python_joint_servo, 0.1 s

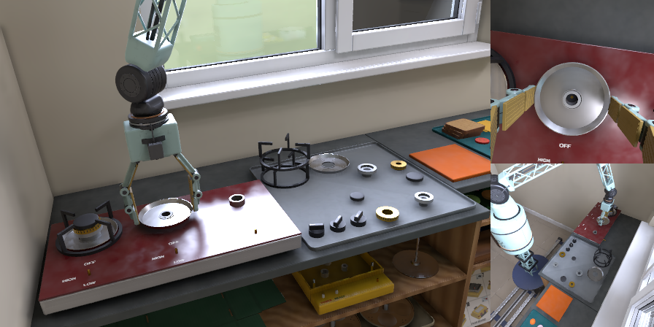R joints 40 66 87 0 27 50, 692 -554 846, 0 0 -100, -100 1 0, 137. Torso joints 333. Base. Camera 749 416 1409, -25 -87 -43, -95 31 -7
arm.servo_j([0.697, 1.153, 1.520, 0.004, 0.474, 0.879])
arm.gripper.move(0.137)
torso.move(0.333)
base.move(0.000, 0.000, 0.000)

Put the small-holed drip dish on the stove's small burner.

arm.servo_j([0.696, 1.162, 1.524, -0.002, 0.452, 0.885])
arm.gripper.move(0.130)
